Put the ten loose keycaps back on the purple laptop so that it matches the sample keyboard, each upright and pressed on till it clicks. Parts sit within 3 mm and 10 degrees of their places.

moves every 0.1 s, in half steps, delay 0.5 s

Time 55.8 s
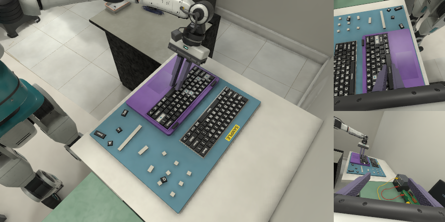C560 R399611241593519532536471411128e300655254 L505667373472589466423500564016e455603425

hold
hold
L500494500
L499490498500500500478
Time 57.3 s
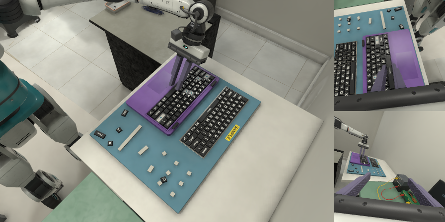C560 R399611241593519532536471411128e300655254 L504666372471589466423500564009e455602425

L500512500
L500514500
L500518500
hold
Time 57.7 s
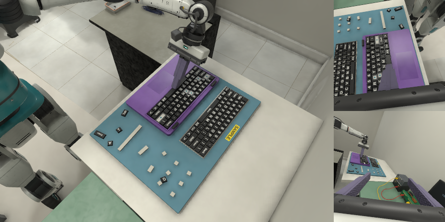C560 R399611241593519532536471411128e300655254 L504667372472589466423500564000e455602425

hold
L497498500e501488504
L493478495503502500527e498484507
L483462486502504499500
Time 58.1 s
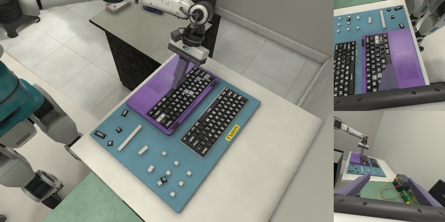C560 R398611241593519532536471411128e300655254 L504667372472589465423500564000e455603425

L469460477502504499500
L452468460503506497500
L437478446503506497500
L424486436503506497500
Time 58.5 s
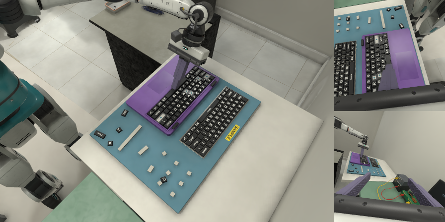C560 R399612241593519532536471411128e300656254 L504667372471589466423500564000e455602425

L418494433503506497500
L417500432502506499500
L417506432502508499500
L417512432503508497500
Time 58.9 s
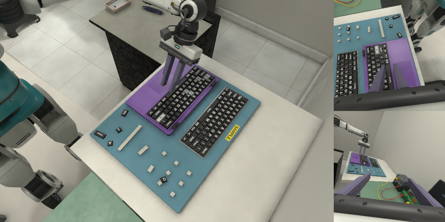C560 R399611241593519532536471411128e300655254 L496659365472591469426500567027e453599429

L417520432503506497500
L424528436502506499500
L433534444502506499500
L448536458503506497500e512516474
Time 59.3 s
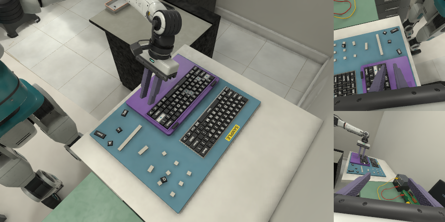C560 R399611241593519532536471411128e300655254 L478658351473592473429500570027e452599430

L465534472500506497500
L481522484500504497500
L492514494
L499506498
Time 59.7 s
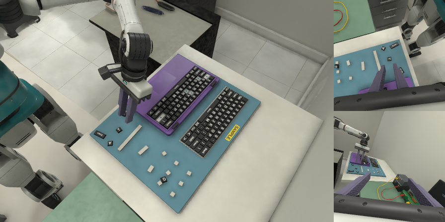C560 R399611241593519532536471411128e300655254 L461663337474594476432500574027e455603425

hold
hold
hold
L502506499
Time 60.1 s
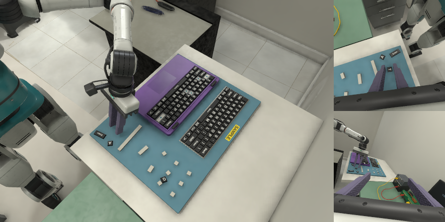C560 R399611241593519532536471411128e300655254 L454669331475595479435500576027e457606420

L503512500
L500514500
L500512500
L500508500
L500504500
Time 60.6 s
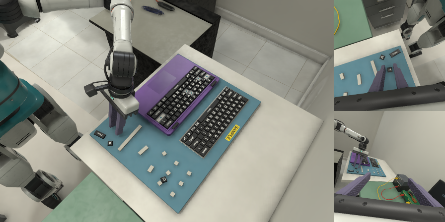C560 R399611241593519532536471411128e300655254 L454670331475594478435500576027e457606420

hold
L500500500500500500487
hold
hold
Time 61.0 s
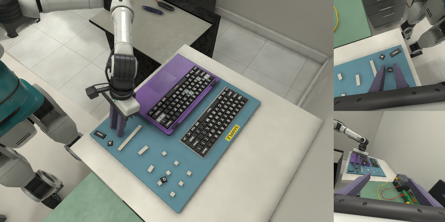C560 R399611241593519532536471411128e300655254 L455672331475594478435500576027e457607419

hold
hold
hold
hold
hold
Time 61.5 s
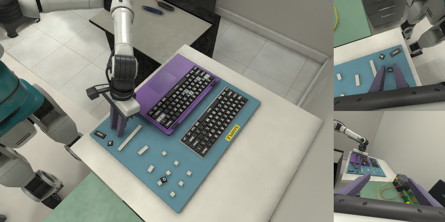C560 R399611241593519532536471411128e300655254 L455673331475594478435500576027e457607419

L500474500500498500500
L501450502500494500500
L507442502500484500500
L511448504501474502500
L518460506501468502500
L523472509500464500500
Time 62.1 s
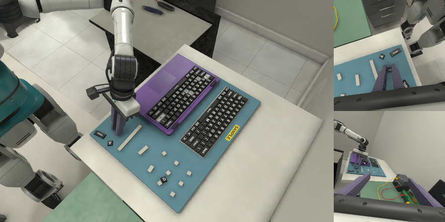C560 R399611241593519532536471411128e300655254 L454672331475594478435500576016e457607419

L526484512500462500500
L529490512500462500500
L530496514500462500500
L530500514500462500500
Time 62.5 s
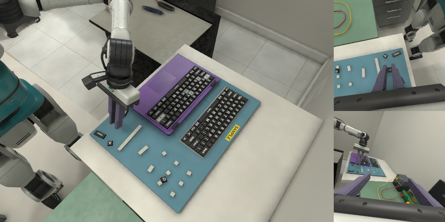C560 R399611241593519532536471411128e300655254 L456662332478594476426500568016e457603422

L530502514500462500500
L530500514500464500500
L530500514500464500500
L530500514499462498500
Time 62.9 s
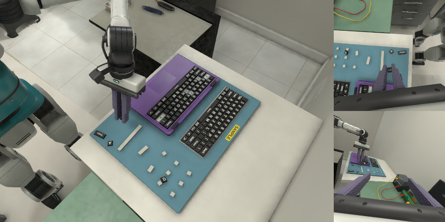C560 R399611241593519532536471411128e300655254 L462657334487595470409500541016e454600427

L530500516499462498500
L530500516500462500500
L530500514500462500500
L530500514500462500500
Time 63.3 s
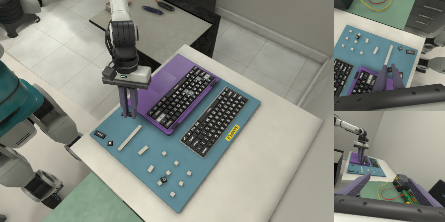C560 R399611241593519532536471411128e300655254 L468657337494595468401500517016e452599431

L530500516500462500500
L530500516502462499500
L530500516502462499500
L530500516500464500500
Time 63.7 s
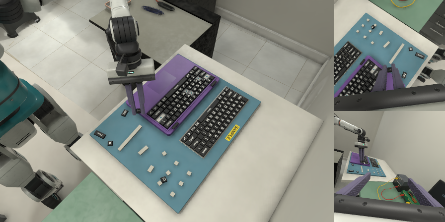C560 R398611241593519532536471411128e300655254 L475657340504594467401500488016e450597434

L530500519500464500500
L529500518500462500500
L529500518502462499500
L529500518502462499500
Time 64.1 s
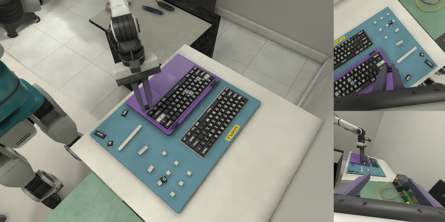C560 R399611241593519532536471411128e300655254 L482657344514594470410500457016e449597435

L530500516500462500500
L530500516500462500500e508496491
L529500518500462500500
L529500518499462498500
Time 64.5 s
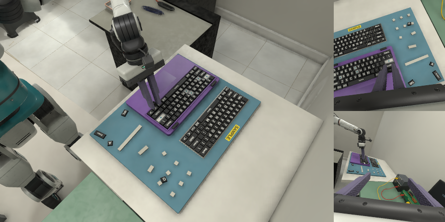C560 R399611241593519532536471411128e300655254 L489657348522594475426500433016e449597435

L526500517502464499500
L527500519502462499500
L529500518500462500500
L527500519500462500500
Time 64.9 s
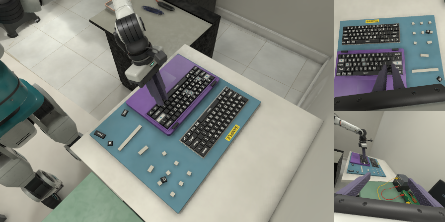C560 R399611241593519532536471411128e300655254 L495657352528595483448500414016e450597434

L527500519500462500500
L526500517500462500500
L526500517502462499500
L526500517502464499500
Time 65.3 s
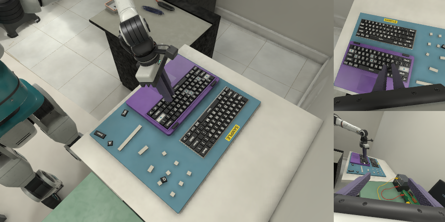C560 R399611241593519532536471411128e300655254 L500657355532594491471500404016e452598431

L527500519500464500500
L527500519500462500500
L526500517502462499500
L524502516502462499500
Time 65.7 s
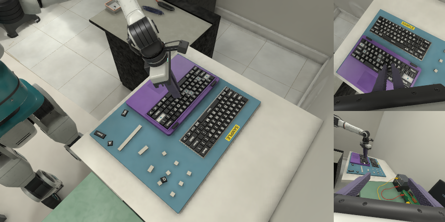C560 R399611241593519532536471411128e300655254 L507657360533595501504500400016e454599428

L524506519500462500500
L524510519500462500500
L523518517502464499500
L519524516502464499500
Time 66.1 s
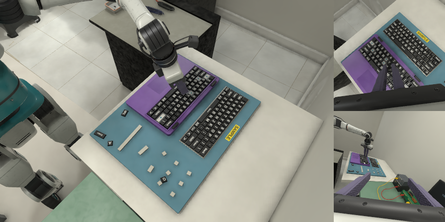C560 R399611241593519532536471411128e300655254 L513657364531595510532500405016e456601423

L515528514500466497500
L511528509499470498500
L507520505500480500500
L503512500
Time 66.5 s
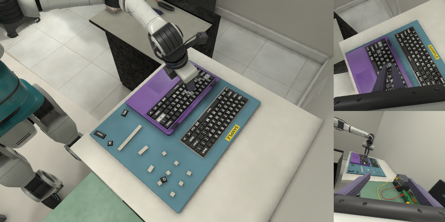C560 R399611241593519532536471411128e300655254 L517659367527595518555500416016e459602418

L500504500502498499500
hold
hold
hold
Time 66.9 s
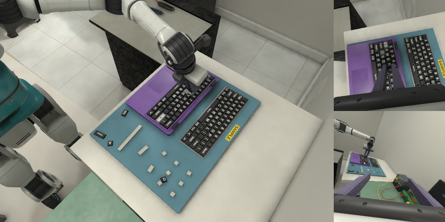C560 R399611241593519532536471411128e300655254 L521665370521595525576500435016e460605413

L500504500498500501500
L500506500
L500508500
L500506500
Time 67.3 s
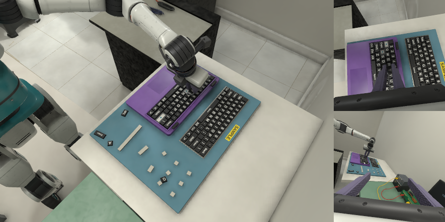C560 R399611241593519532536471411128e300655254 L521666370521594526577500436016e460605412

L500504500
L500502500500500500506
hold
hold
hold
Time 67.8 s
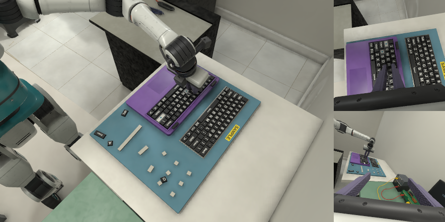C560 R399611241593519532536471411128e300655254 L521667370521595525577500436016e460606412

hold
hold
L498496501
L500492503500500500478
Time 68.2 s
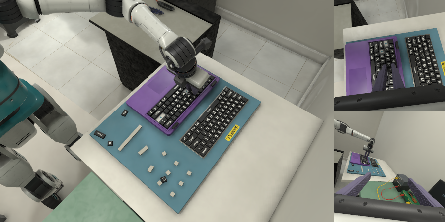C560 R399611241593519532536471411128e300655254 L521668370521595525577500436016e460606412

hold
hold
hold
hold
L500504500
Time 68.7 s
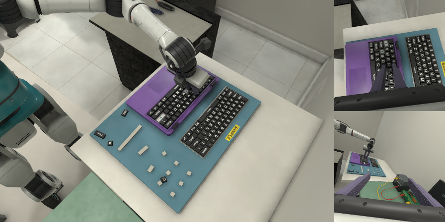C560 R399611241593519532536471411128e300655254 L521667370521595525577500436022e460606412

L501508502
L501510502
L500512500
L500516500
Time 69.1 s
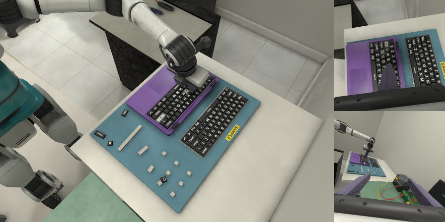C560 R399611241593519532536471411128e300655254 L521667371521595525577500436000e460606412

L500518500
L500518500
hold
hold
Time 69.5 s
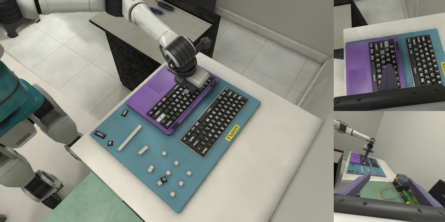C560 R398611241593519532536471411128e300655254 L521667371521595525577500436000e460606412

L500496500500502500500
L499474496500508500527
L500456487500516500500
L495452476500526500500
L491464463500532500500
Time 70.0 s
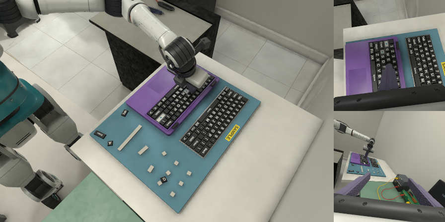C560 R398611241593519532536471411128e300655254 L521668371521594525577500437000e460606412

L488476450500536500500
L485486439502538499500
L482492436502538499500
L482496436500538500500
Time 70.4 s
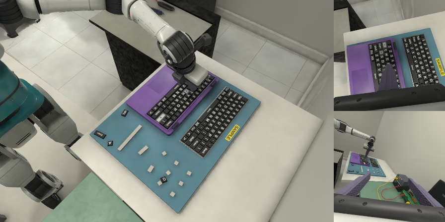C560 R398611241593519532536471411128e300655254 L521662369523594523571500430000e460604413

L482498436500538500500e507494481
L483500435500538500500
L483500435500536500500
L481502435500536500500
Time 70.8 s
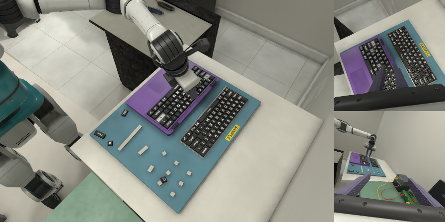C560 R399611241593519532536471411128e300655254 L518657357530594517549500413027e461603411

L481500435499538498500
L482500436499538498500
L481500435500538500500
L481500435500538500500
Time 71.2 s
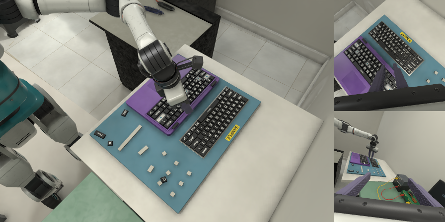C560 R398611241593519532536471411128e300655254 L514656343533594508523500403027e462603407

L479500436497536500500
L479500436497536500500
L479500436500538500500
L481502435500538500500
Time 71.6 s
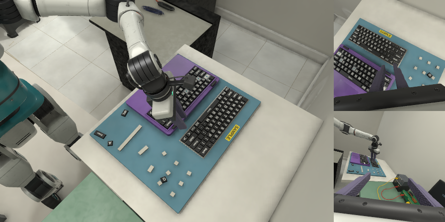C560 R399611241593519532536471411128e300655254 L510656329535594498494501400027e463604402

L479506436499538498500
L479512436499538498500
L478520437499538498500
L480530440497536500500
